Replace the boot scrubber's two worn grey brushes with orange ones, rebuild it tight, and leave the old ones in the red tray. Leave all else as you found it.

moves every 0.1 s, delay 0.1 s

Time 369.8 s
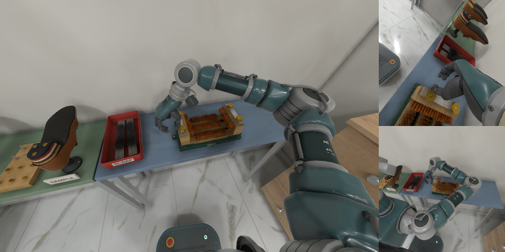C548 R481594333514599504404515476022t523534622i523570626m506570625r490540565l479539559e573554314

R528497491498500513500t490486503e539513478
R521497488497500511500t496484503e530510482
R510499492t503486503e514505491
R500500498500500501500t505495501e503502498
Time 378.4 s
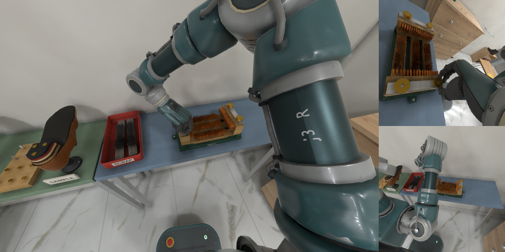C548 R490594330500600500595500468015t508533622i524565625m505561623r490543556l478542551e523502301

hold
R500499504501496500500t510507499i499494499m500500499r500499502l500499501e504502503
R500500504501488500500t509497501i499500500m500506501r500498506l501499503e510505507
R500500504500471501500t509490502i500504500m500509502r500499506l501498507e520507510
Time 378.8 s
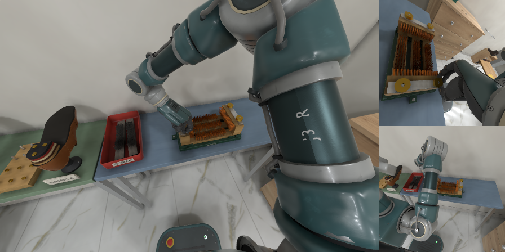C548 R490594330500600500596500471015t506534623i524566626m506561624r490542557l478541552e523503302

R500500503500456501500t509489502i500505500m500509502r500498508l501498506e528506509
R500500501501447501500t508492501r500499505e535507509
R499499498501445501500t502497500m500501500r500499503l500500502e542512511
R499498498501445501500
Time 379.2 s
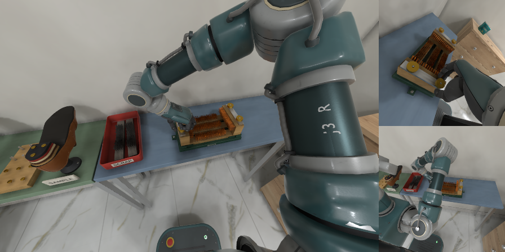C548 R490594331499600500595500532034t516522624i524571626m506571626r490540565l479539558e533505305

R499499499500445500500t499501500l500500501
R499499499501445500500t499501500i500499500
R499500499501446500500
R499500498500446500500e552506491
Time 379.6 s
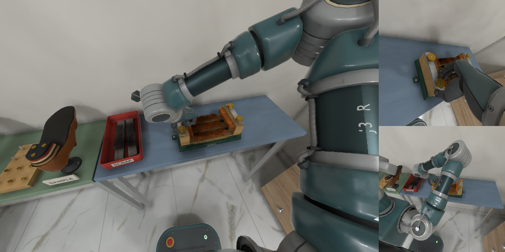C548 R490594331499600500543500590033t516523624i524571626m506570626r490540566l478539559e550507305

R499500499500446500500e554509488
R500500499500446501500
R500500499500447501500e552517485
R500500499500452501500
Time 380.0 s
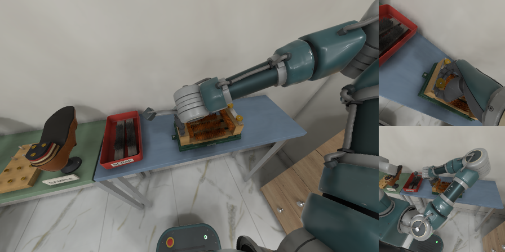C548 R490593331500600500468500595032t515523624i524570626m506570626r490540566l478539559e571511301

R499499500500457500500
R499500500500461500500
R499500500500465501500
R500500500500466501500e517530504
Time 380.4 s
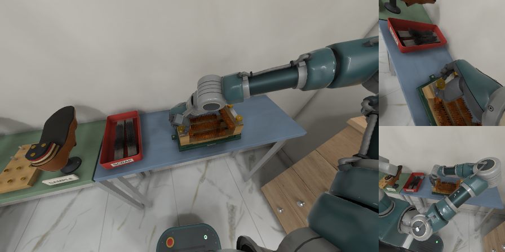C548 R490593331500600500419500559032t515523624i524570626m506570626r490540566l478539559e584516297

R500499500501466500500
R501500500501465500500
R499500499500462500500
R499500499500458500500
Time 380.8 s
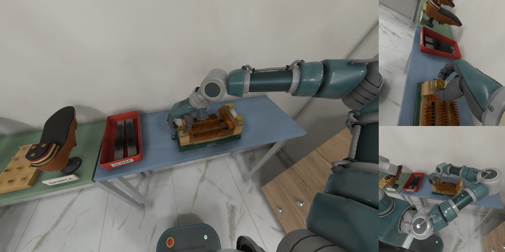C548 R490593331500600500401500515032t515523624i524570626m506570625r490540566l478539559e588528300

R499500499500452500500e482528520
R499500499500457500500
R498499498500475501500
R499499498
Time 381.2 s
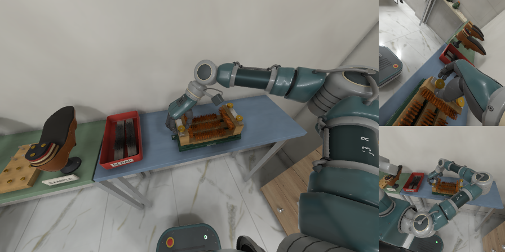C548 R490593331500600500410500457032t515523624i524570626m506570625r490540566l478539559e583539307

hold
hold
R499500500t500505500i500494500m500495500
R499500500501501499500
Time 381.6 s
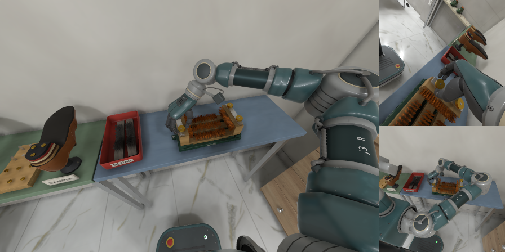C548 R490593331499600500411499454032t515523624i524570626m506570625r490540566l478539559e582540307

R500500499501503499500t500505500m500495500
R500499499500507500500t500503499i500498499m500499499
R500500499500518500500t501511497i499495498m500496498r500501498l500500498e510492492
R499500499500529500500t502519494i498491497m500492496r500500497l501500497
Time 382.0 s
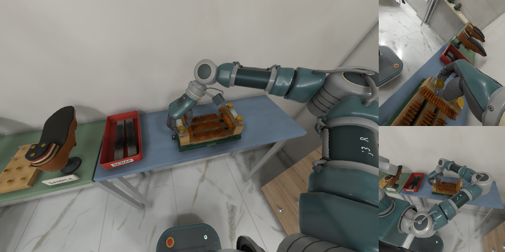C548 R490593331500600500408500461024t515526624i524565626m506566625r490540566l478539559e583540307

R499499499501537500500t503521493i498490497m500491496r500500497
R499499499501541500500t503518495r500500497l501501497e512474483
R498499500500540500500t505519494i499491497m499488496r500500497e505464484
R499499501500537500500t507519494m499486495r500500497l500500498e496459486
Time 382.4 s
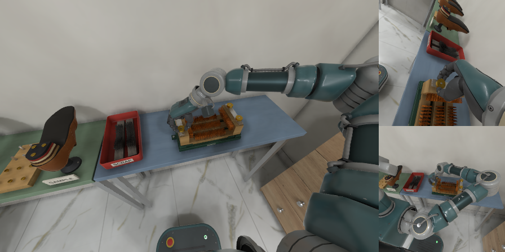C548 R490593331500600500401500513020t511529623i524562625m507567625r490540562l479540555e588532301

R499499502500535500500t510520494r500500497l500500498
R500499502501534500500t513520494m498485494l500500498e492477494
R500499502501534499500e496497502
R500499502500536499500t516520494i497495499r499501498l500501498e497513510
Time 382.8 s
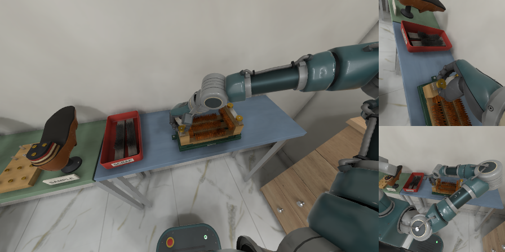C548 R490594331499600500418500557019t507530623i525560624m506567625r491540558l479540553e586518297

R501499503501544499500e489515516
R502499505501551499500t506517495i498496499m500484494
R504499505501556499500t497505499m500487496r500502499l500501499
R505499502500557499500t492503499i500498499m499490497e450485518
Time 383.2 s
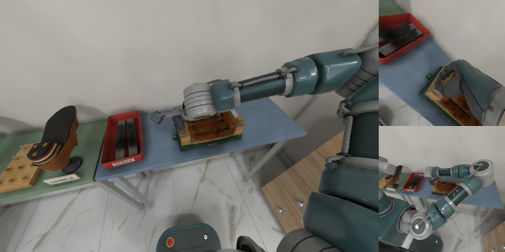C548 R489594331499600500466500594003t524543620i523556623m507566625r490541557l478541551e581522303

R506500500500557498500t492497501i500501500m499493498e446485516
R507500500500553498500t493496501i500503501m499493498e449491513
R507501499500535497500t495496501i500506502m499494498
R507502497499515498500t497497501m499495498r500500501l501499501
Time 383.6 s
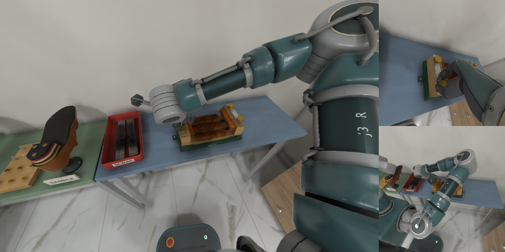C548 R489593332497600501538500592013t520534623i523557624m507568626r490543556l478542551e561517309

R506502496499504498500t497499501m499496499r500499502l501499502
Rt497500500m499497499r500499503l501499503
R504502497t498504499i499499500m500496499
R504502497499500498500t498503499i499499500m500497499l500500501
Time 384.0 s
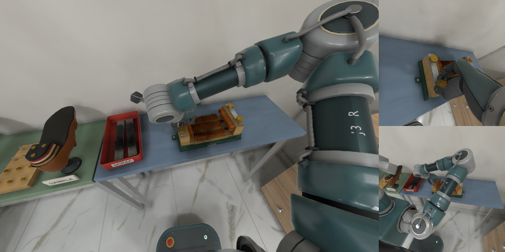C548 R489593331498600501544500590019t520530624i524561625m506568626r490542559l479541553e557516309

R504502497499495498500t499501500i500499500m500499500r500500499l500500499
R504502497499490498500t500499500i500501500m500501500
R504502497499492499500t500498500m500501500
R503501498t499497500i500502500m500502500
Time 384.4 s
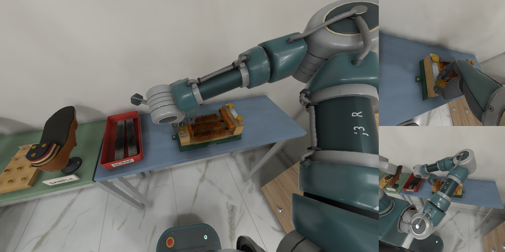C548 R490593331499600501536500593021t521530624i525562625m506569626r490541558l478541553e559517309

R502493498t499497500i499502500m500503500
R501483497499498499500t498494500i499507499m500505499r500500501l500500501
R501472494500489499500t496488500i500513499m500509499r500500502l500500503
R501466490500477499500t496485500i500517500m500513499e528487482
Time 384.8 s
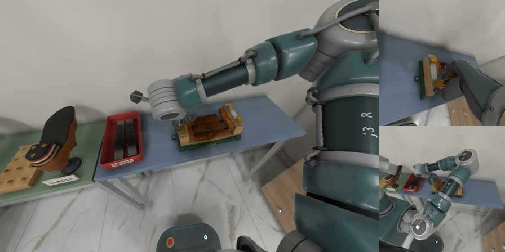C548 R490589331499600500532500595031t520524624i524568625m507573626r490541559l478540553e561516308

R503462486500465499500t497487500i500513501r500500502l500500503
R503460482500456500500t498493500r500500502l500500503
R504463481500452500500m500501500l500500502
R504466481500453500500t499499500r500500502l500500502e548515476
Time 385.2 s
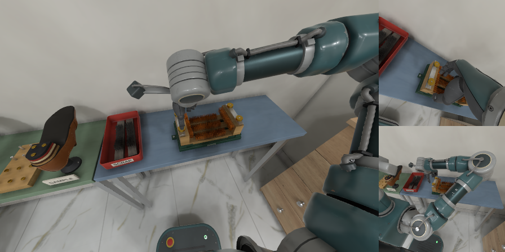C548 R491573325500600500480500598059t516510624i524584626m507585625r490541562l478540557e576512300

R503473484500460500500r500500502e535515481
R501479488500469500500r500500502e524513488
R500489493499482500500r500500502l501499501
hold
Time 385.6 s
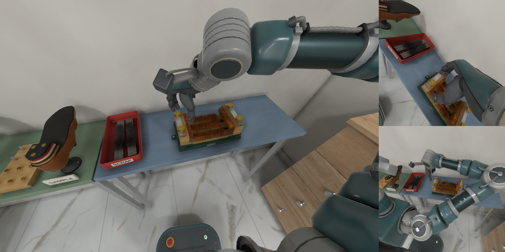C548 R493562319500600501434499575060t515509624i524584626m507584625r490541564l478540558e591518292

Rr500499501
Rr500499501
hold
hold
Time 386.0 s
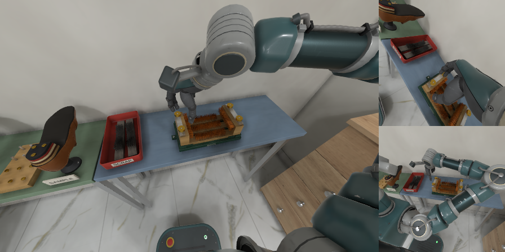C548 R493562319500600500432500574060t515509624i524584626m507584625r490540566l479539559e592519292

hold
hold
hold
hold
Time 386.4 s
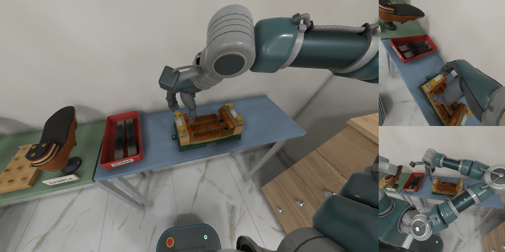C548 R493562319500600500432500574060t515509624i524584626m507584625r490540566l479539559e592519292

done
